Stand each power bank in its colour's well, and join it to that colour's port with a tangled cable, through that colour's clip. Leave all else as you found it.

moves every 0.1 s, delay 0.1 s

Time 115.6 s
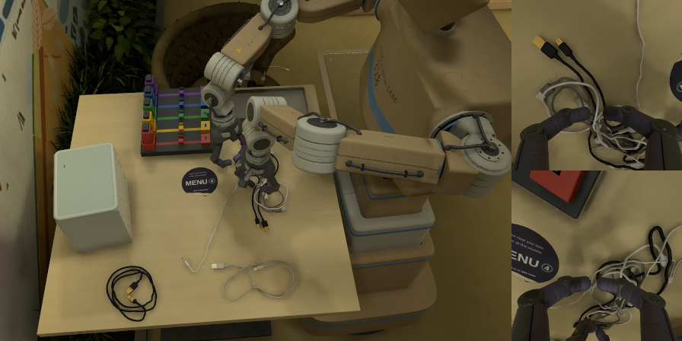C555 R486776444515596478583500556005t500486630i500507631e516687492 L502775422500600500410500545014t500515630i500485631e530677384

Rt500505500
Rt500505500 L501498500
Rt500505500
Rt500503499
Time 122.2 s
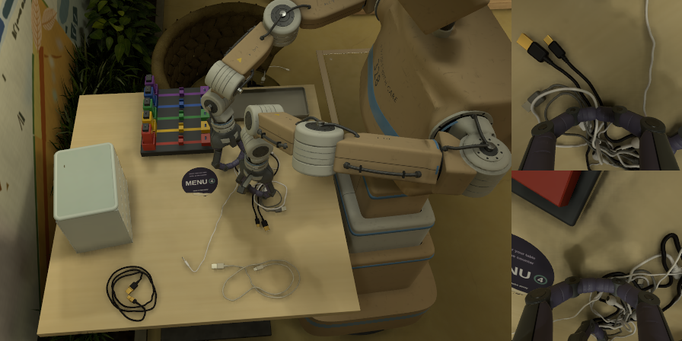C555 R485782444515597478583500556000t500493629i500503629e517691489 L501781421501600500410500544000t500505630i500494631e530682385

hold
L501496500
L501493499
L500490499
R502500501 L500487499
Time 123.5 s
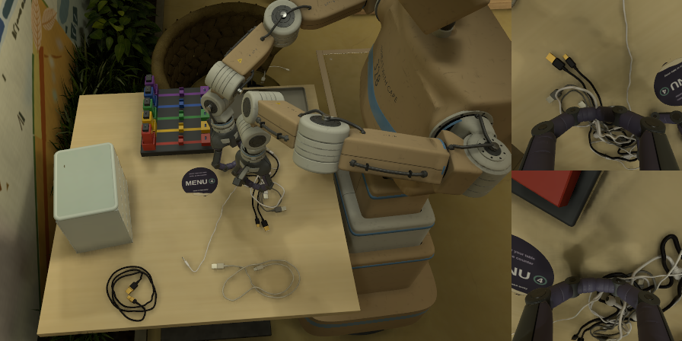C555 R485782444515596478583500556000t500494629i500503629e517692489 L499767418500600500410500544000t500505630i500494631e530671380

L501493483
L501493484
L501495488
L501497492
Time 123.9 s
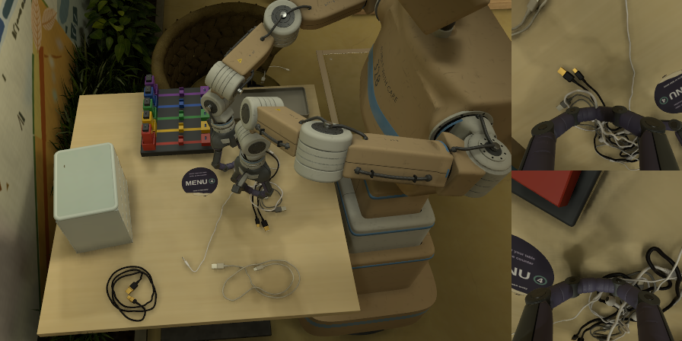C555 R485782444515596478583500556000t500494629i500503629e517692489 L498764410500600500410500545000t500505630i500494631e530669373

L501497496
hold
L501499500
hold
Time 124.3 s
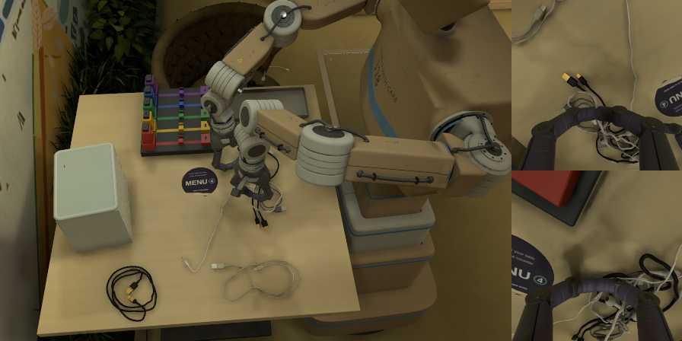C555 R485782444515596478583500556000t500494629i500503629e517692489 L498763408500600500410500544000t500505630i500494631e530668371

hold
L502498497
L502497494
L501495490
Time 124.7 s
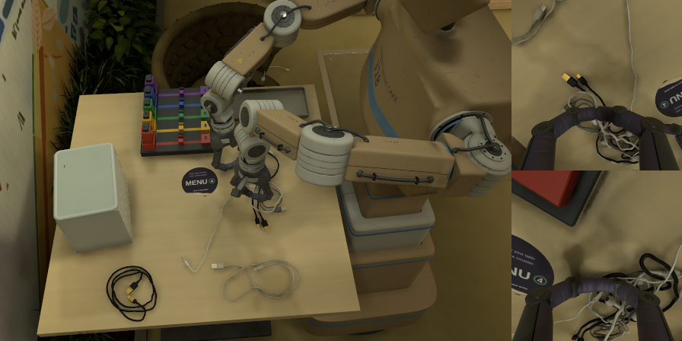C555 R485782444515596478583500556000t500494629i500503629e517692489 L498763408501600500410500545000t500505630i500494631e530668371

L501494487
L502495485
L503495485
L502494485
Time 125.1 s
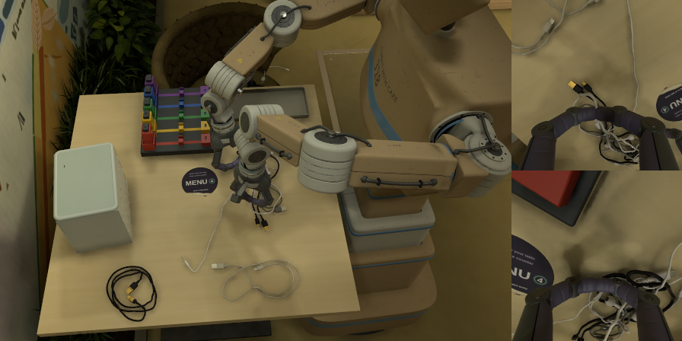C555 R485782444515596478583500556000t500494629i500503629e517692489 L498762402500600500410500544000t500505630i500494631e531667366

L502494486
L502496489
L501497493
L501497497
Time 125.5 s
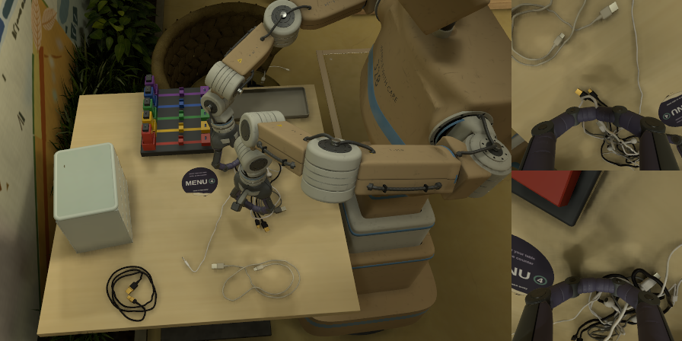C555 R485782444515596478583500556000t500494629i500503629e517692489 L498760397500600500410500544000t500505630i500494631e532665361

L502498499
hold
hold
hold
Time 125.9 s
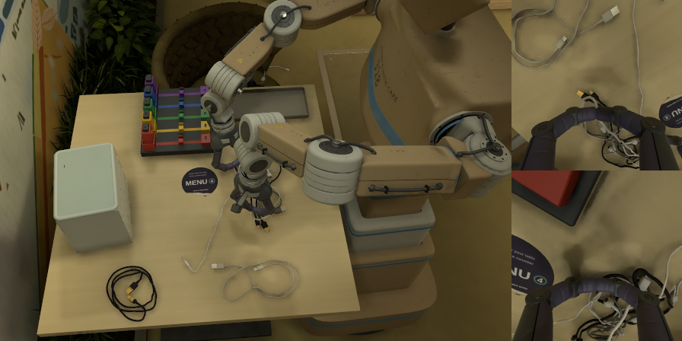C555 R485782444515596478583500556000t500494629i500503629e517692489 L498760396500600500410500544000t500505630i500494631e532665360

L501500498
L501502495
L502504492
L502505489
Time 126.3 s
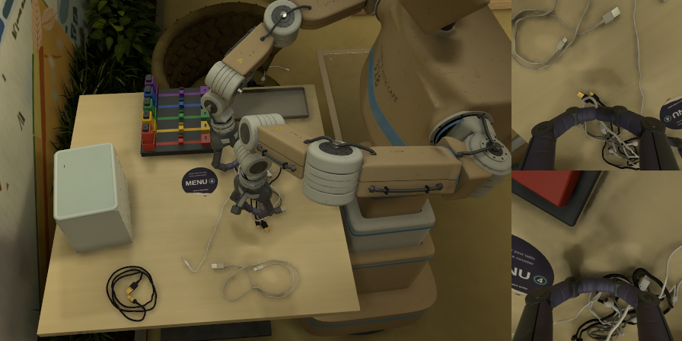C555 R485782444515596478583500556000t500494629i500503629e517692489 L498760395501600500410500544000t500505630i500494631e532665360

L502506488
L502507487
L501507487
L501507488
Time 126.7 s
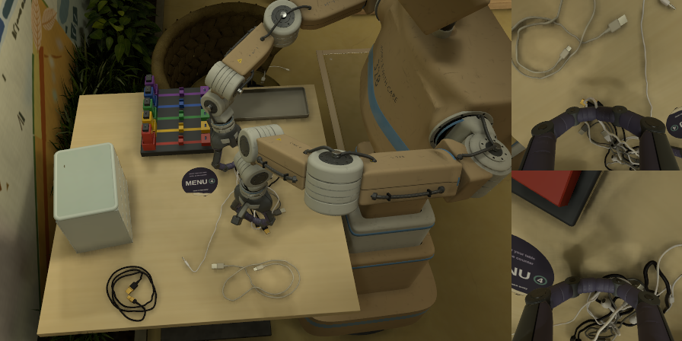C555 R485782444515596478583500556000t500494629i500503629e517692489 L499763390501600500410501545000t500505630i500494631e532667356

L502506488
L502505489
L502504491
L501503494
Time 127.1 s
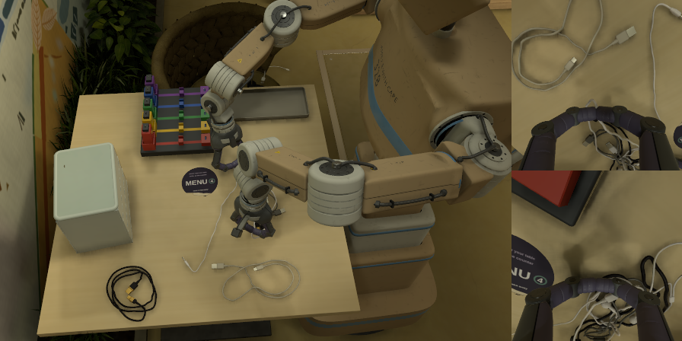C555 R485782444515596478583500556000t500494629i500503629e517692489 L499767384501600500410501545000t500505630i500494631e533669352

hold
L501499500
hold
hold
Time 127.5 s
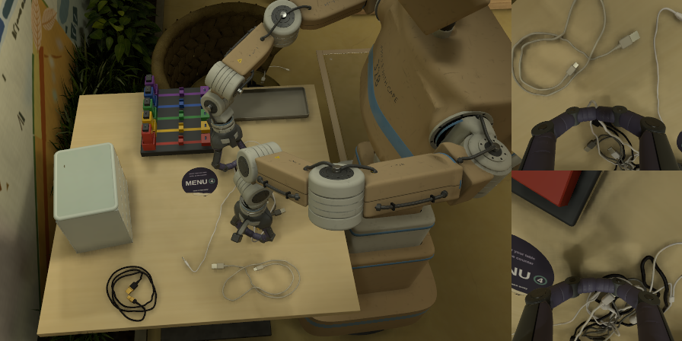C555 R485782444515596478583500556000t500494629i500503629e517692489 L499768382501600500410500544000t500505630i500494631e533670351

hold
hold
hold
L501498501
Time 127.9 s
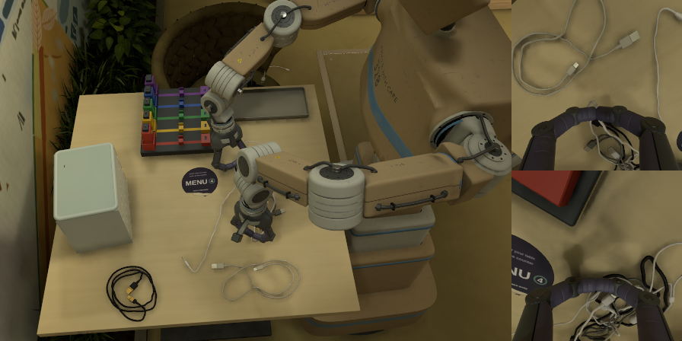C555 R485782444515596478583500556000t500494629i500503629e517692489 L499768382501600500410500544000t500505630i500494631e533670351

hold
hold
L501499501
R502498501
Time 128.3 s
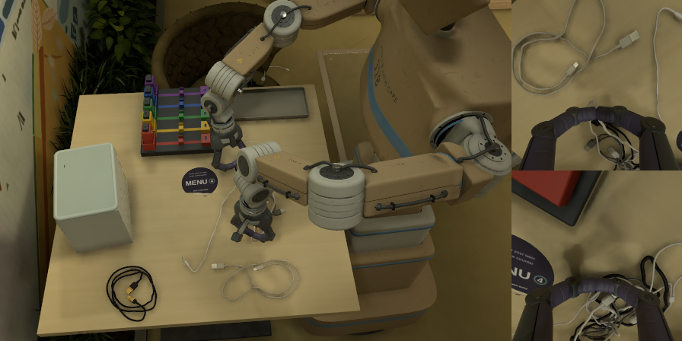C555 R485782444515596478583500556000t500494629i500503629e517692489 L499768383501600500410500544000t500505630i500494631e533670351

R502495501t500515488i500477480
R503492501t500502497i500494494
R504486499500501500500t500493501i500509501
R506481495500504500500t500493501i500511501
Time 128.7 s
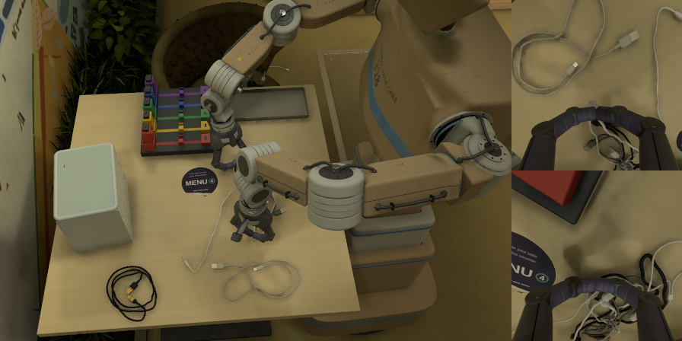C555 R485781444514597478583500556000t500493629i500503629e517690490 L499768383501600500410500545000t500505630i500494631e533670351

R510478485500511500500
R514479473500517500500t500497501
R518489465500522500500i500502501
R519499464500523500500
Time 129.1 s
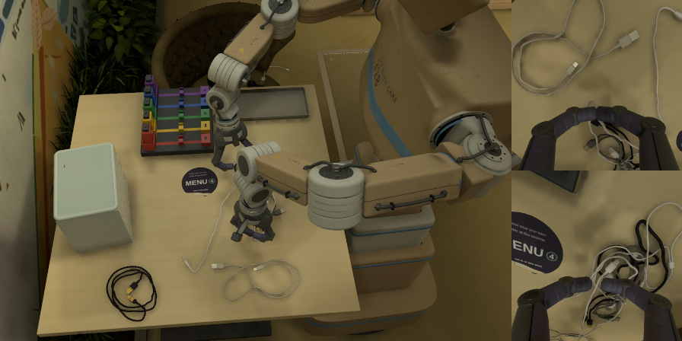C555 R488772437511597476591500542011t500486630i500513630e516686491 L499768383501600500410500544000t500505630i500494631e533670351

R515506471500518500500
R509509483500511500500
R506506493
R503501499499502500500
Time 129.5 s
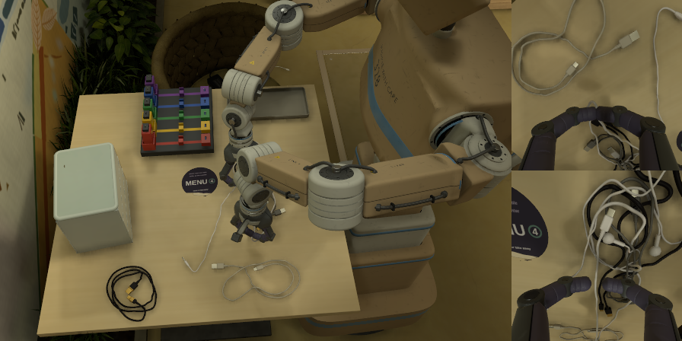C555 R493775424504597475599500517012t500485630i500514631e519690484 L499768383501600500410500544000t500505630i500494631e533670351

hold
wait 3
R501498502
hold
hold
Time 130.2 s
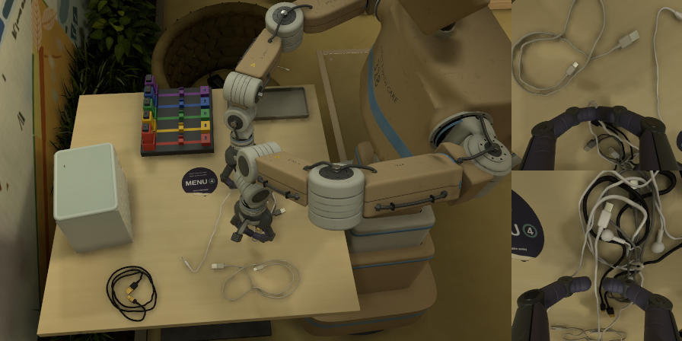C555 R493775423504597474599500515012t500485630i500514631e519691484 L499768383501600500410500544000t500505630i500494631e533670351

hold
R501503500t500502499i500497498
R501507499500499500500t500505498i500493497
R501508498t500502499i500497498
R501507498t500504498i500494497
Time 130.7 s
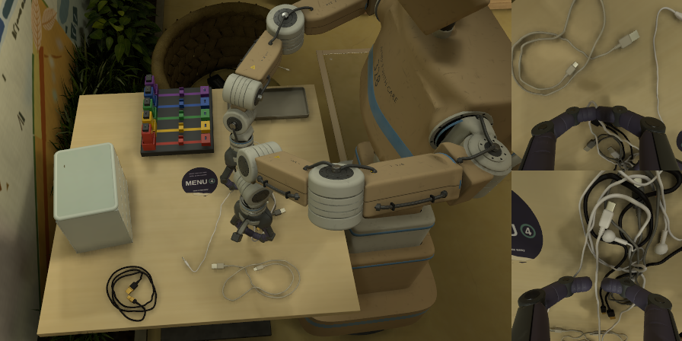C555 R493777423504597474599500516008t500487629i500512629e520692483 L499768383501600500410500544000t500505630i500494631e533670351

R501504499500500501500t500498501i500503502
hold
hold
hold
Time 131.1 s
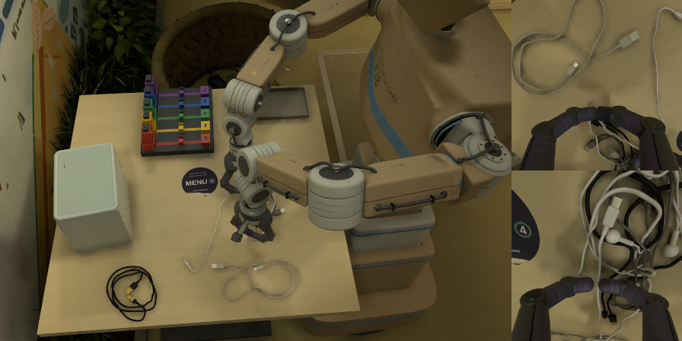C555 R493779421504597475599500516006t500488629i500511630e521693480 L499768383501600500410500544000t500505630i500494631e533670351

R502499502
R502500502
R502502502
R502503502
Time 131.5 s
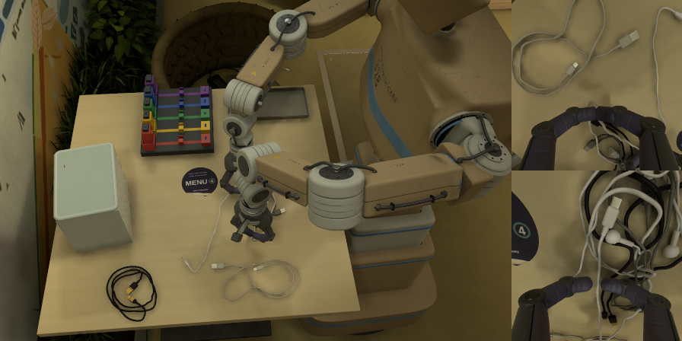C555 R493780422504597474599500516009t500487630i500512630e521693481 L499768383501600500410500544000t500505630i500494631e533670351

R502503502
R502502502
R503502502
hold
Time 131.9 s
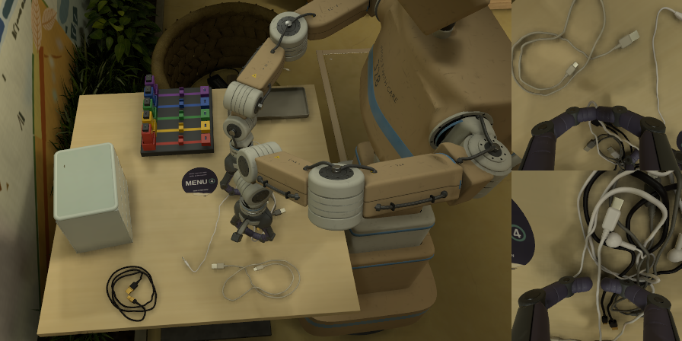C555 R493782422504597474599500516009t500487630i500512630e522694480 L499768383501600500410500544000t500505630i500494631e533670351

hold
hold
hold
Rt500505501i500496501
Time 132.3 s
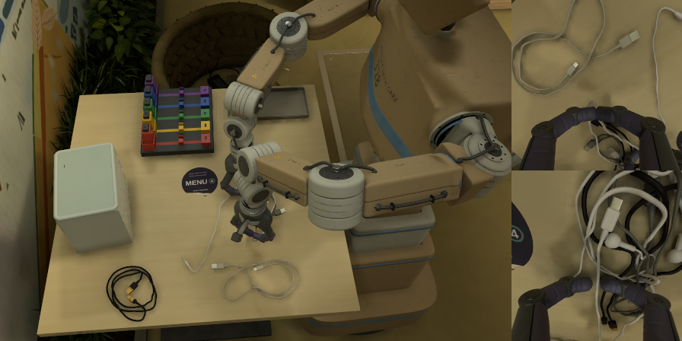C555 R493782422504597474599500516008t500487630i500512630e522694480 L499768383501600500410500544000t500505630i500494631e533670351

hold
R502498501500500500500t500505500i500495500
Rt500504500i500495500
Rt500504500i500494500
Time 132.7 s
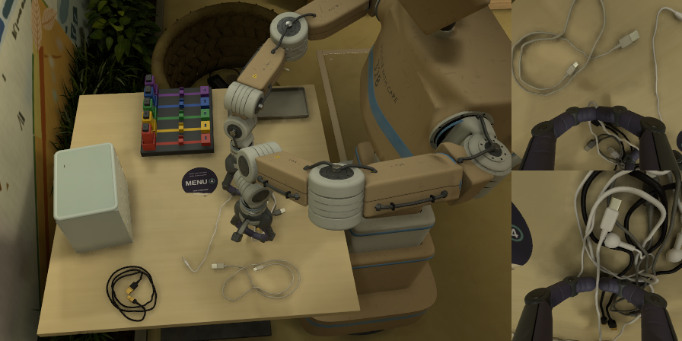C555 R493782422504597475599500516001t500491630i500509631e522694480 L499768383501600500410500544000t500505630i500494631e533670351

R501499502t500504499i500499499
Rt500505496i500492495
Rt500514489i500478484
Rt500521482i500468472
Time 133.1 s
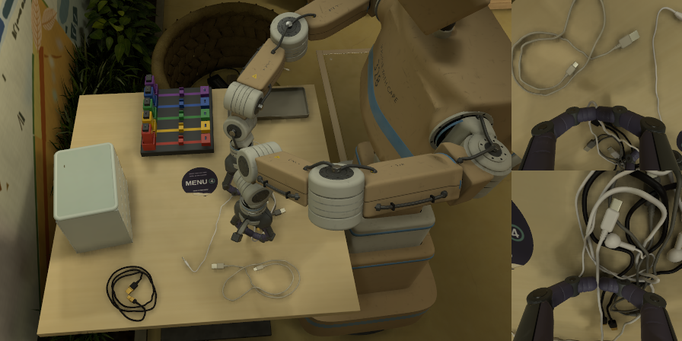C555 R493782422504597475599500516000t500493630i500509631e522694480 L499768383501600500410500544000t500505630i500494631e533670351

Rt500522480i500466468
Rt500521482i500468470
Rt500519484i500470472
hold
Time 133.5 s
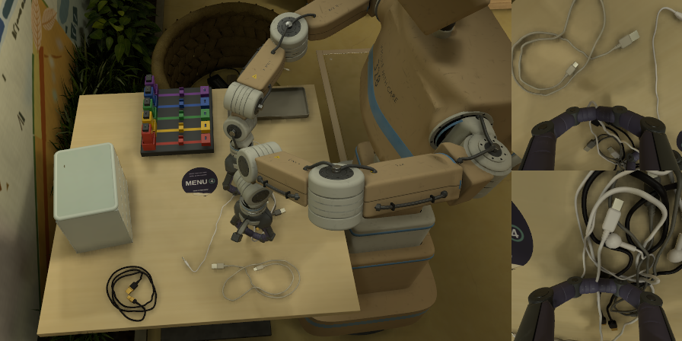C555 R493782422504597475599500516000t500496627i500505629e522694480 L499768383501600500410500544000t500505630i500494631e533670351

hold
Ri500469472
R502496502 L501498501
R502492502 L502497502501499500500
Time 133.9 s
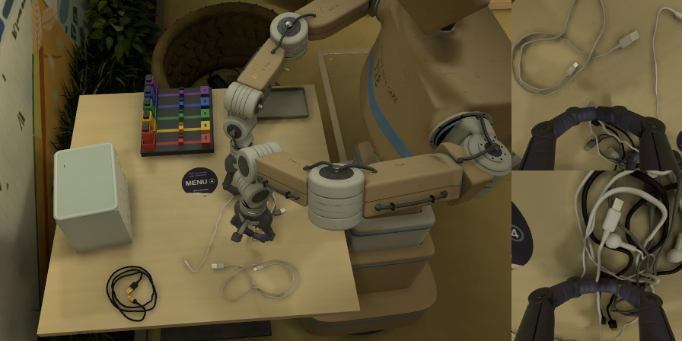C555 R493782422504597475599500516000t500496628i500506629e522694480 L499768383501600500410500544000t500505630i500494631e533670351

R502486502 L502494503502498500500
R503479503 L503492503503496500500
R504475504 L504491504503495499500
R504473504 L503491505503495499500
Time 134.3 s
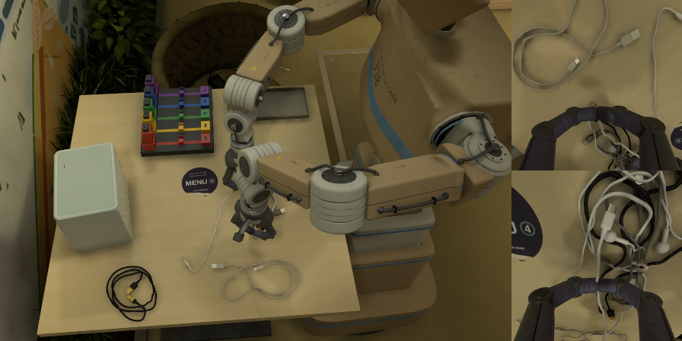C555 R494775422504597475599500516000t500496628i500506629e520691482 L499766383501600504409499540000t500505630i500494631e534669350

R504472504 L503491505504495500500
R503471504 L504490505504495500500
R504472504 L505490505504495499500
R506473504500501499500e498481506 L506491505504495499500
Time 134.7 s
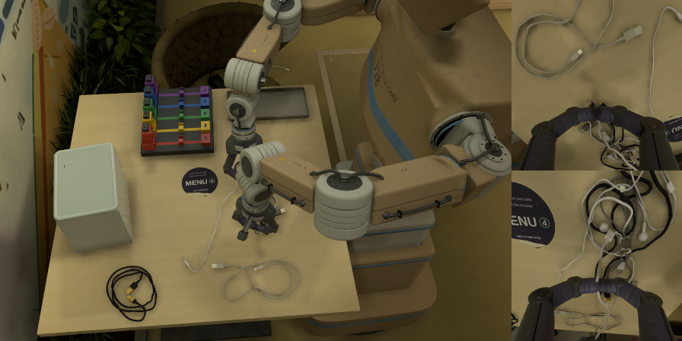C555 R494763423503597474599501516000t500496628i500506629e517685487 L500763385501600509406498533000t500505630i500494631e535668346

R510477505500502499500e496481507 L510491506505495499500
R517483507500503499500e495486512 L517492507505494498500
R524487509500505498500e494488515 L526493508506493497500
R531492510500507498500e495492516 L533493509507492496500
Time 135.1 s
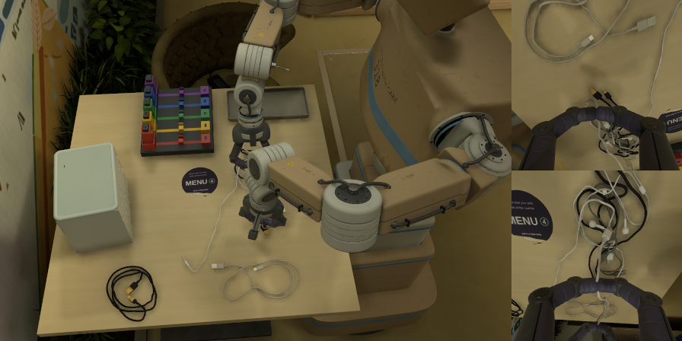C555 R500755425503597474599500511000t500496628i500506629e515677492 L506760388503599517403498525000t500505630i500494631e538668341

R535497512501508497500e496500514 L537494511508492496500
R534499514501508497500e496503513 L536496513508493496500
R532501518500508496500e496498517 L534497517508494495500
R530504524500509496500e496501521 L531499523507496495500
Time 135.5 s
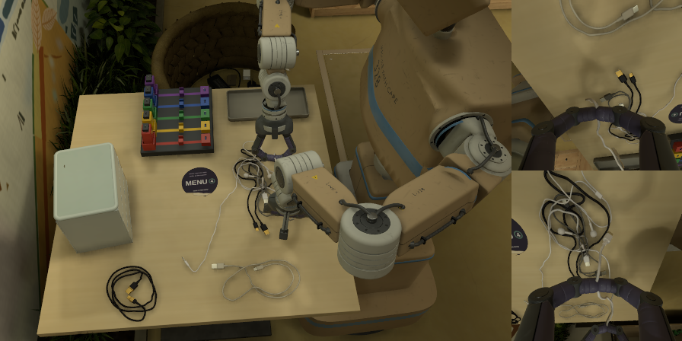C555 R512754429503597475600497501000t500496628i500506629e514676499 L520758392505596527401501514000t500505630i500494631e544670331

R527508530500509495500e495508524 L528502528507498495500i500532468
R525511534500509494500 L526504532507499494500
R523511535500509495500 L525504534507499494500
R524512536501509495500 L525505535507500495500
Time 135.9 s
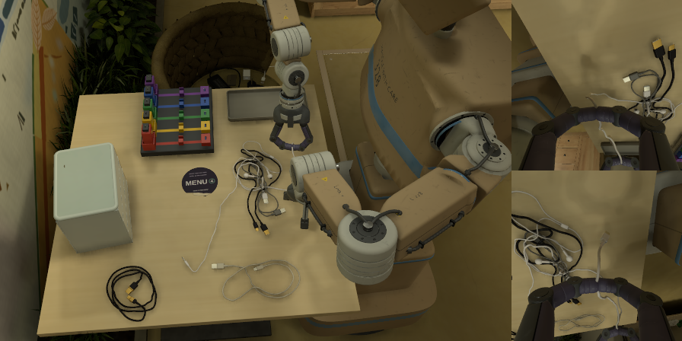C555 R526758443506596473598490485000t500496628i500506629e512678510 L534759405512592538401509510000t500505630i500495630e544674330

R522513531501509495500 L523506531506500496500
R517513522500508495500 L519508522505500497500
R510514510500506496500 L514511511503500497500
R503516498500504498500 L510515500
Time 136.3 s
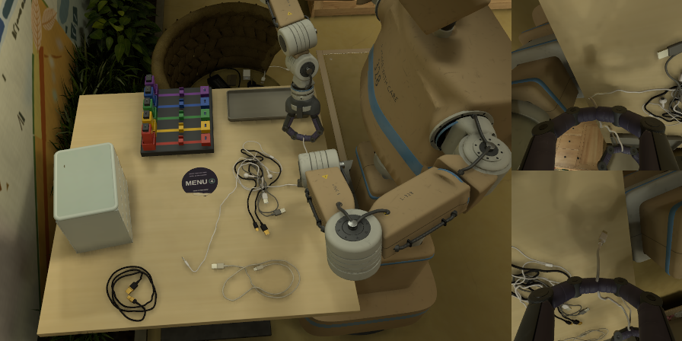C555 R534764454509596472595483473000t500496628i500506629e513685522 L543763417518588545402514511000t500505630i500495630e540681334

R499516489499503498500 L506517492
R498516484499502498500 L504518487500500501500
R497516483499502499500 L504518486
R496516484499503499500 L504518487499500501500e506507493
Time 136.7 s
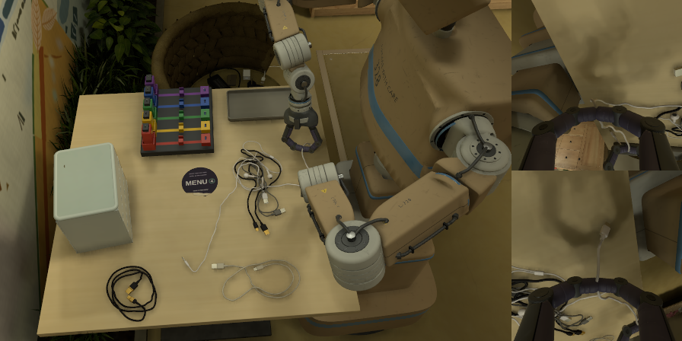C555 R534772449511595471593480469000t500496628i500506629e513691520 L546771413518587545402515511000t500505630i500495630e542687332

R496516485499503499500 L504518487
R496515485498503500500 L503517488499500501500
R498513487498502500500 L503514490
R499509492 L503509493499500500500
